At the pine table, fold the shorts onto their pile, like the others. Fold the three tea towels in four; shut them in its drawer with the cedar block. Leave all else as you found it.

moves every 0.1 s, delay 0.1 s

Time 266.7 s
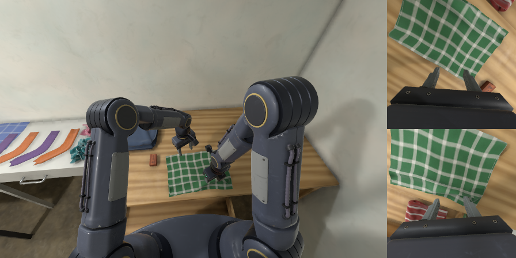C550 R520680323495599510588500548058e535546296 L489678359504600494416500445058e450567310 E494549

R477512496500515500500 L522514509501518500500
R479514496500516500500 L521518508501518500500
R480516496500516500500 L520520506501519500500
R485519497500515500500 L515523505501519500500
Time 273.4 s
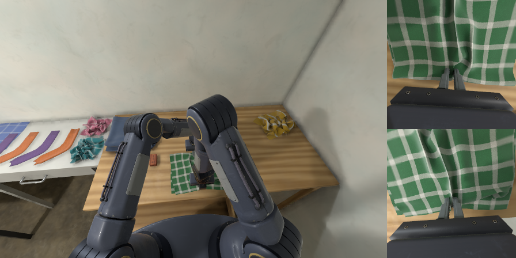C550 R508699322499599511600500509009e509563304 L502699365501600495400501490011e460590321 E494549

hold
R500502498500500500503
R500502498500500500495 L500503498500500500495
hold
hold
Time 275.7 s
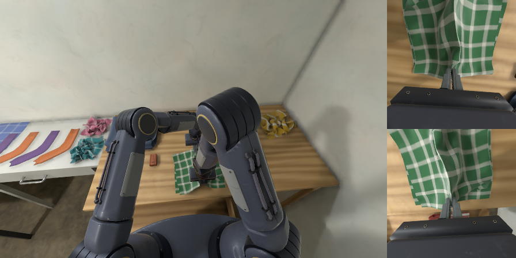C550 R508685321499599511600500509004e514551293 L502685365501600495400500491003e458581318 E494549

R500494498 L500494499
R500497499 L500497499
hold
hold
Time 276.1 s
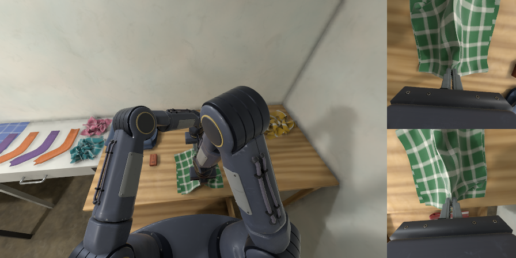C550 R508682321499599511600500509004e515548290 L502682365501600494400500491003e458579317 E494549

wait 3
R500498498499499500500 L499497498
R499493498 L499493498
R499484498 L500484499500499500500
R499477498500499500500 L500478499
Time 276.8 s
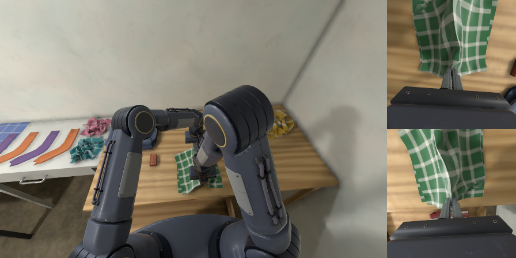C550 R508680321499599510599500510004e516547289 L502680364501600494400500491003e457578316 E494549

R500471498 L500471499500498500500
R500468498499498499500 L500468499500498500500
R500469499499495499500 L499468498499495500500
R501472500499492499500 L496472498499492500500
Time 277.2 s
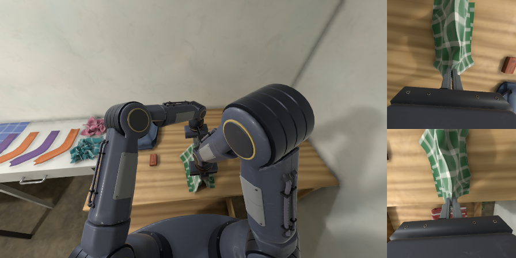C550 R508666321499600510599500514004e525539278 L502667365501600494401500487003e455572313 E494549

R503477501499488500500 L492477497500488500500
R506481502499486500500 L488481497500486500500
R508484502500485500500 L484485495500485500500
R508487503500486500500 L482488495500486500500
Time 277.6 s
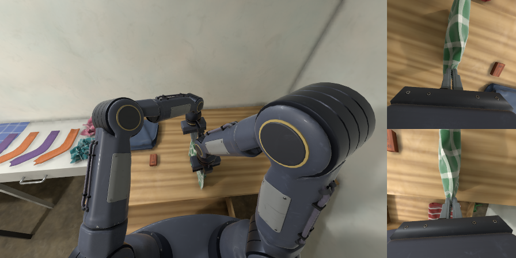C550 R510658323497600508595500532004e535536274 L497658364502600494405500468003e452566309 E494549

R507490503500486500500 L482490494500486500500
R506492503500485500500 L483492494500485501500
R505494504500485500500 L484494494500485501500
R504495504500485499500 L484495494500485500500
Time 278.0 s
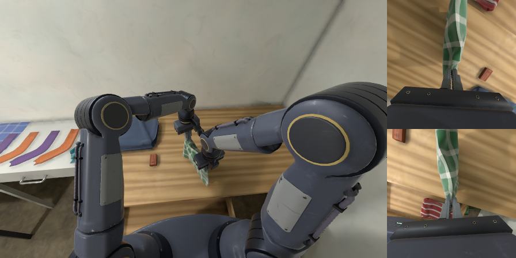C550 R512654325495600507586500551004e543535274 L490655362503600494414500449003e447561305 E494549

R503496505500485499500 L484496493500485500500
R502496505500485500500 L484497491500485500500
R502497505500486500500 L485497490500485500500
R502498506500486500500 L485498491500486500500
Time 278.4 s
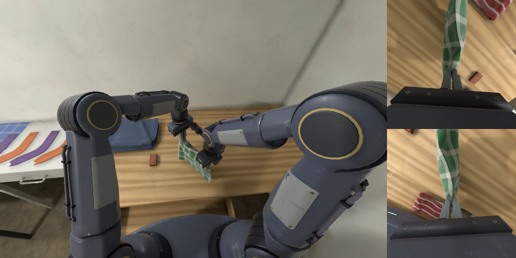C550 R513653327494600506575500566004e545536275 L485653360505600495425500434003e444558302 E494549

R501499506500485500500 L485499491500486500500
R500500507500485500500 L486500490500485500500
R499500507501485500500 L486500489500485500500
R499500507501485500500 L487500489500485501500
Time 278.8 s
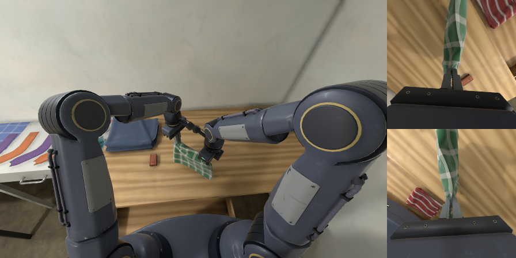C550 R514652331493600505558500582004e548537279 L478653356506600496442500419003e440553297 E494549

R498500508500485500500 L488500489500485501500
R499501508500485500500 L489501489500485500500
R499501509500486500500 L489501489500486500500e500498498
R499500509500486500500 L489500488500486500500
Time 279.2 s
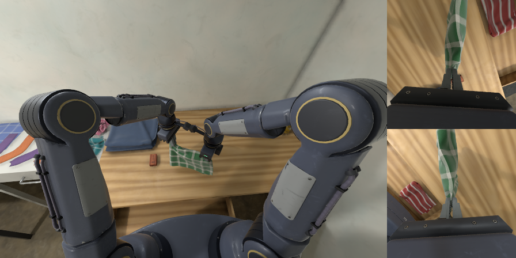C550 R513652335492600503539500592004e549538283 L473653352507600497460500408003e439550293 E494549

R498500509500485500500 L490500488500485501500
R498500509500485500500 L490501488500485500500
R497500509501485500500 L491501488500486500500
R496501509501485500500 L491500488500485500500
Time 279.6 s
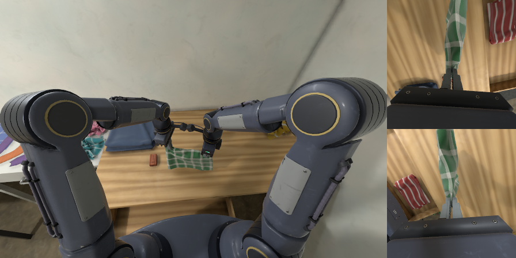C550 R512652339491600502519500598004e549540287 L469653348507600499480500402003e437547289 E494549

R495501509500485500500 L492500488500485501500
R494500510500486500500 L492500487500485501500
R494500508500487500500 L494500488500487500500
R494500507501489500500 L495500489500489500500
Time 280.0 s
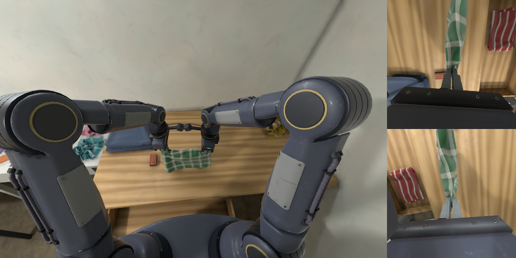C550 R510652343491600500499500600004e549542291 L466653343507600500501500400003e437544284 E494549

R496500505500492499500 L496500492500492500500
R497501503500495499500 L497501494500495501500
R499501501500497500500
L500501498500499500500
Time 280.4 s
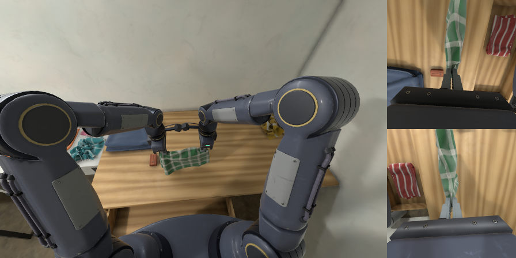C550 R509652346492600499491500600004e548543293 L465653341506600501509500400003e437543283 E494549

hold
R500500498
L500500499
hold
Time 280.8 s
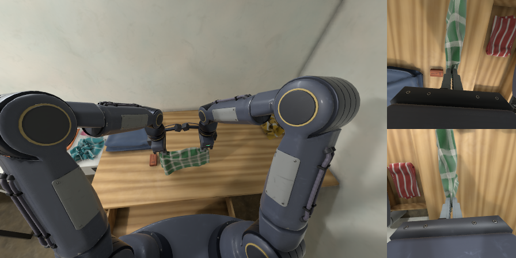C550 R509652345491600499491500600004e548543293 L465653341507600500509500400003e437543283 E494549

hold
R500500498
L500500499
hold
hold
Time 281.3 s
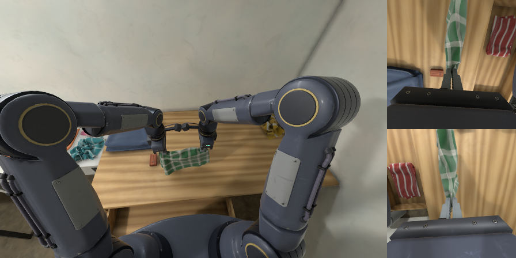C550 R509652345491600499491500600004e548543293 L465653342507600500509500400003e437543283 E494549

hold
hold
hold
B498502500
B493506500
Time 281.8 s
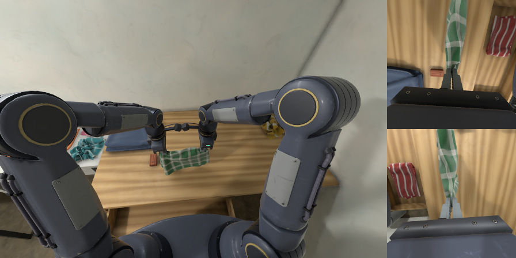C550 R509652345491600499491500600004e548543293 L465653342507600500509500400003e437543283 E494549

B484513500
B475520500
B467526500
B461532500
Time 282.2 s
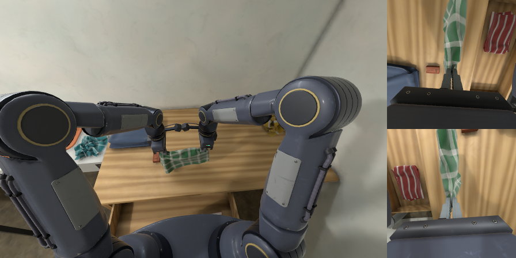C550 R508652345491600499491500600004e549543294 L465653341507600500509500400003e437543284 E494549

B456536500
B450541499
B446544499
R499499497 B445545500
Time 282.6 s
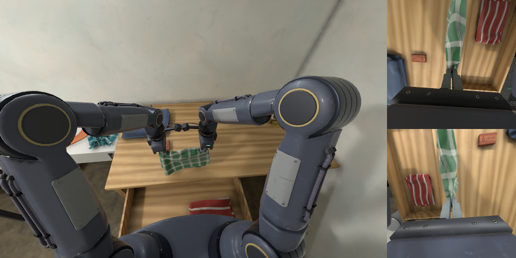C550 R509652345491600499491500600004e548543293 L465652341507600500509500400003e437543282 E494549

B444545500
L500501499 B446544500
B449542500
B452540500
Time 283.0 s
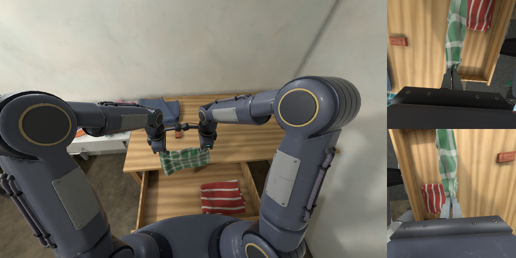C550 R508652345491600499491500600004e550543296 L465653342507600500509500400003e439543286 E494549

B457535499
B463530499
B469524500
B474518500
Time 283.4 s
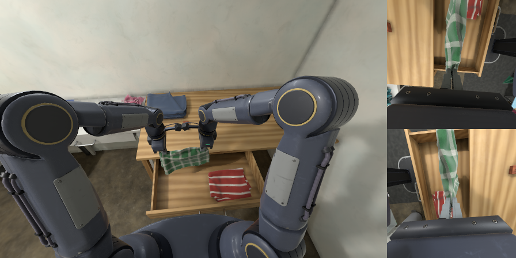C549 R508652348491600500491499600004e549544300 L465652344507600501509501400003e438544290 E494549

B485510500
hold
hold
hold
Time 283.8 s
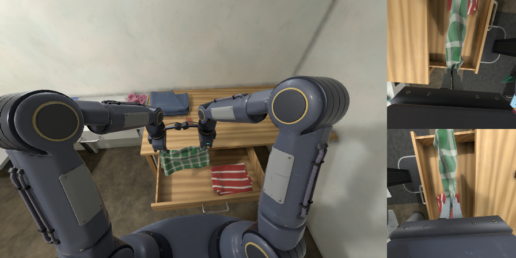C550 R508653350492600499491500600004e547545300 L465653346507600500509500400003e437545290 E494549

hold
hold
hold
hold
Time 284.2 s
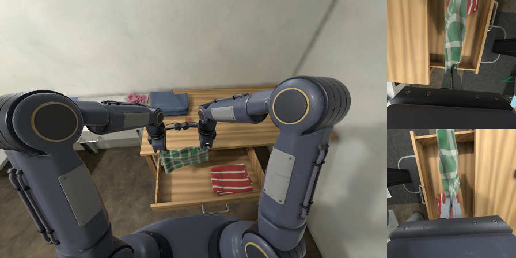C550 R508653349491600499491500600004e547545299 L465653345507600500509500400003e437545289 E494549

hold
hold
hold
hold
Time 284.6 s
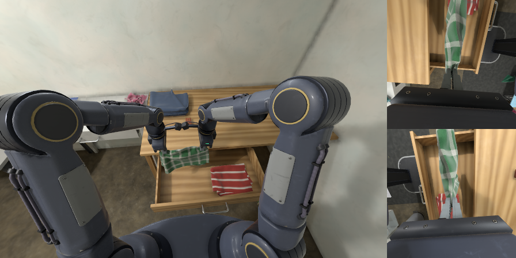C550 R508653349491600499491500600004e547545299 L465653345507600500509500400003e437545289 E494549

hold
hold
hold
hold
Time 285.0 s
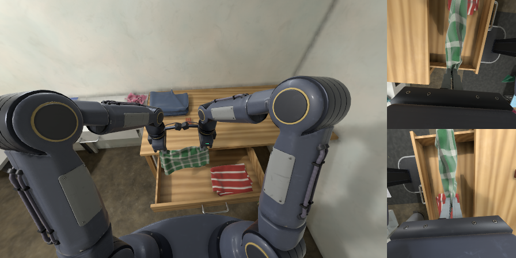C550 R508653349491600499491500600004e547545299 L465653345507600500509500400003e437545289 E494549

hold
hold
hold
hold
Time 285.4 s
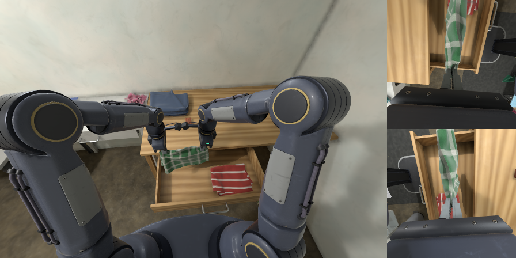C550 R508653349491600499491500600004e547545299 L465653345507600500509500400003e437545289 E494549

hold
hold
hold
hold
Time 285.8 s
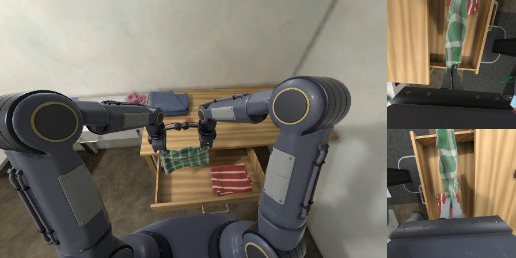C550 R508653349491600499491500600004e547545299 L465653345507600500509500400003e437545289 E494549

hold
hold
hold
hold
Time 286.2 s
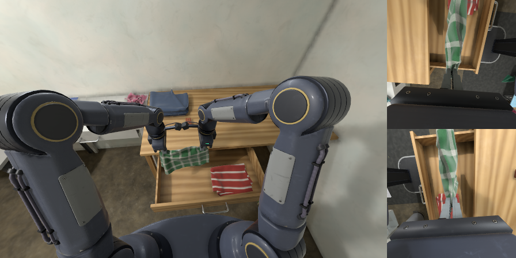C550 R508653349491600499491500600004e547545299 L465653345507600500509500400003e437545289 E494549

hold
hold
hold
hold
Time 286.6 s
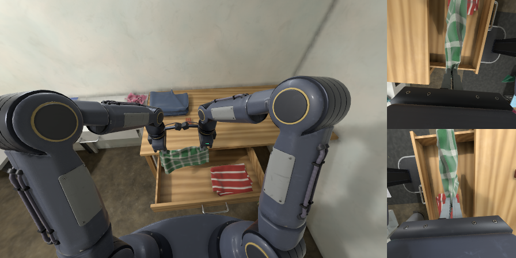C550 R508653349491600499491500600004e547545299 L465653345507600500509500400003e437545289 E494549

hold
hold
hold
hold
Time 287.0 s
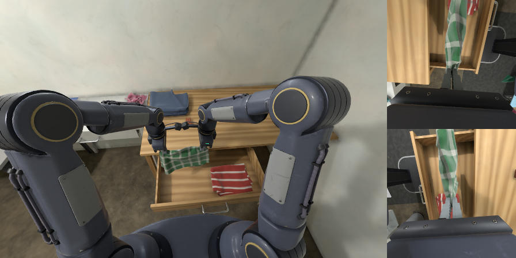C550 R508653349491600499491500600004e547545299 L465653345507600500509500400003e437545289 E494549

Le505499499
Le513497498
Le518496497
Le520497496
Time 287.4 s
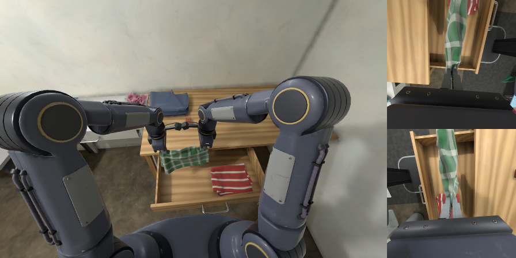C550 R508653349491600499491500600004e547545299 L465653345507600500509500400003e439545289 E494549

Le521498496
Le521498496
R500502500501500500500 L500502500501500500500
R499506501503500500500 L499506501503500501500e509500499
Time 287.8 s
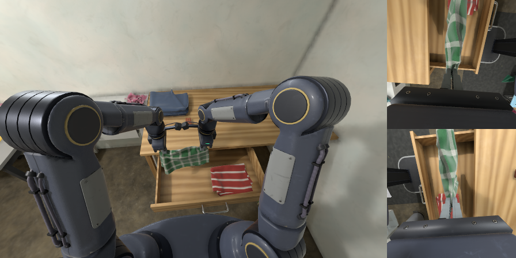C550 R508653349491600499491500600004e547545299 L465653346507600501509500400003e448544287 E494549

R499512504506500501500 L498512504506499501500e506501501
R499519507510499501500 L497518506510499501500e505502503
R499525510513499501500 L496524509513500501500e506503506
R498529510515500501500 L496528509515500502500
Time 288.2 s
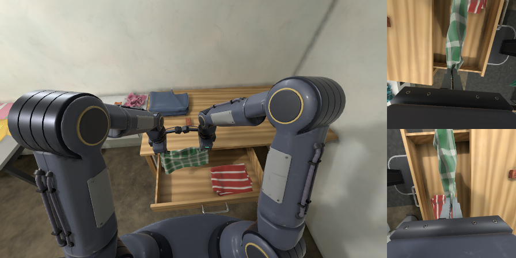C550 R508660352490599511490488599004e544546301 L464660348506599513509512401003e451544289 E494549

R499530510515500502500 L497530509515500502500
R499530509515500502500 L498530509515500502500
R499531509514500501500 L498530508514500501500
R499529507513500501500 L498528507513499501500
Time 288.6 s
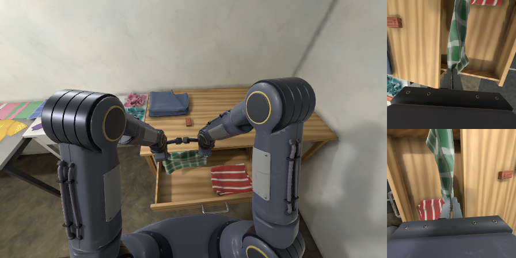C550 R507672357488594531491468594004e533549304 L463672352504594533509532406003e456549295 E494549

R500525506512500501500 L498525505512499501500
R500522505510500501500 L499523504510500501500
R500520504509500501500 L499521504508500501500
R500521503508500500500 L499521504508500501500
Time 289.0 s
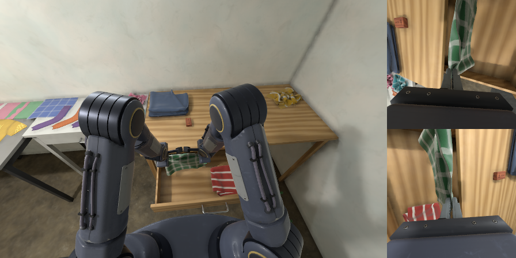C550 R507682359486589544491455589004e516557306 L463682355503589546509545411003e461556302 E494549

R500521503508500500500 L500520503508500501500
R500521503508500500500 L500521502508500501500
R501519502508500501500 L499520502507500501500
R501516502507500501500 L499517502506500501500
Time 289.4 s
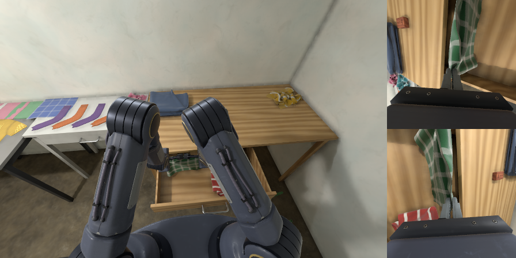C550 R507690361486583553491445583004e502567308 L463690356502584555508554417003e467565309 E494549

R501513501505500500500 L500512502505500501500e504514509
R500509500503500500500 L500509501e499509507
R500505500 L499505499502499500500
L500502499
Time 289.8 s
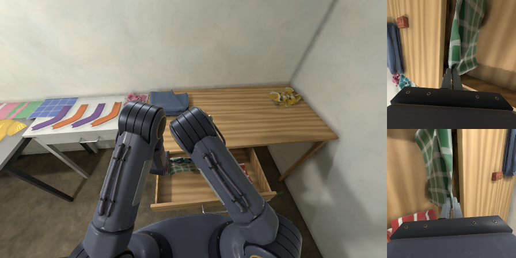C550 R507694361485581557492441581004e497573309 L462694357501581559508558419003e468569312 E494549

hold
hold
hold
hold
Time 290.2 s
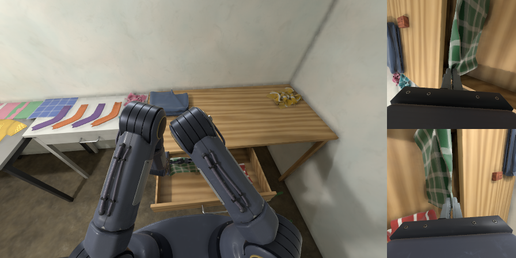C550 R507694361485581557492442581004e498573309 L463694357501581559508559419003e468570312 E494549

hold
hold
hold
hold
hold
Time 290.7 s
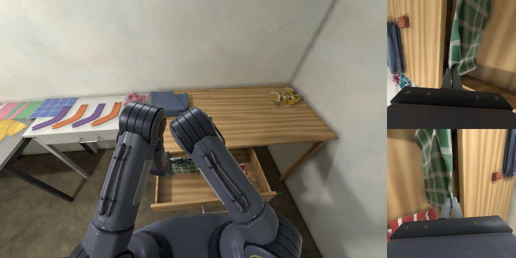C550 R507694361485581557492442581004e498573309 L463694357501581559508559419003e468570312 E494549

hold
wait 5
R500499500 L500499500
R500497501 L500497501
R500493503501500500500 L499493504501500501500
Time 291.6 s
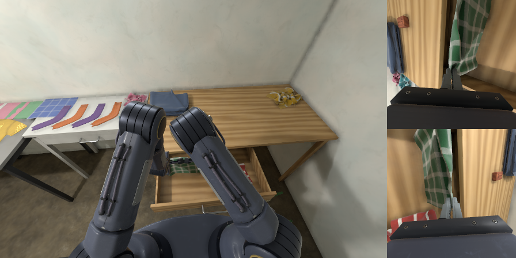C550 R507693361485581557492442581004e498572309 L463693357501581559508559419003e468569312 E494549

R500491506502500500500 L499491507
R499492511 L499492511502500500500
R499495515502500500500 L498495515502500500500
R498499517 L497499517
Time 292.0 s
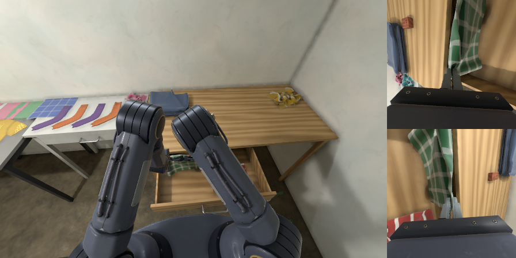C550 R506690364485580558492440580004e499571308 L462690360501580560508560420003e467567311 E494549

R499502516502501500500 L498502516501500501500
R499506511 L499506510
R500509505 L500509504501500500500
R501510496 L500510496
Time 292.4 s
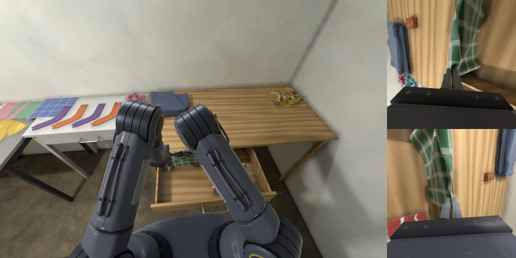C550 R506691371486579560492439579004e500573311 L462691366501579561507561421003e467570313 E494549

R502509488499500500500 L501508489500500500500
R502506482 L502506482499500500500
R502503480498500500500 L502504480498500500500
R502502479 L502503479498500500500
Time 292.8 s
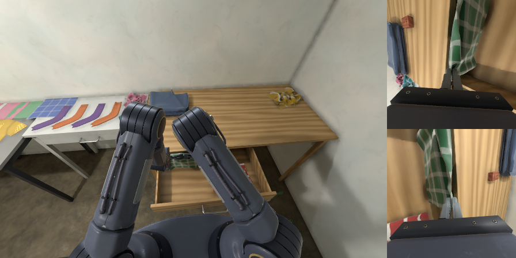C550 R506694366485580559492440580004e498575310 L462694362501580560508560420003e468571313 E494549

R502503479498500499500 L502503479498500500500
R503504479497500499500 L502504479497499500500
R503505479495500499500 L502505479495499500500
R503507478494500500500 L503507478494500500500
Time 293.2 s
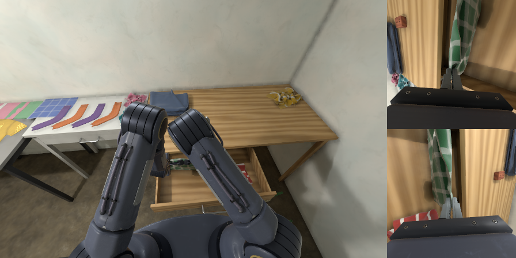C550 R507695359486582556492443581004e496574309 L463695355501582558508558419003e469570312 E494549

R503510478493500499500 L503510478493500499500
R503512478492500499500 L502512478492500499500
R502513479492500499500 L502513478491500499500
R503514479491500499500 L502514479491500499500
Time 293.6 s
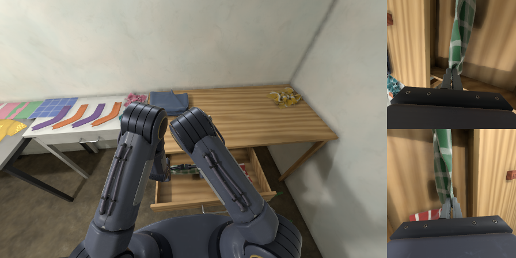C550 R508699349487587547491452587004e499573310 L464699345502588548509548413003e468571313 E494549

R502514479491500499500 L502515479491500499500
R503515480490500499500 L502516480490500499500
R502516480489500499500 L502516481490500499500
R502517482489500499500 L502516482489500499500
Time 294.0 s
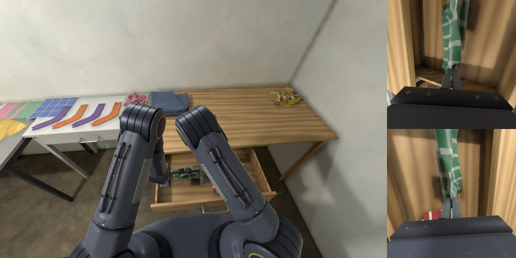C550 R509705341488593535491464593004e503575314 L465705337504593536509536407003e466573315 E494549

R502518482489500499500 L501518482489500499500
R502518483489500499500 L501518483489500499500
R502518483490500499500 L501518483490500499500
R502517485491500499500 L502516485491500499500
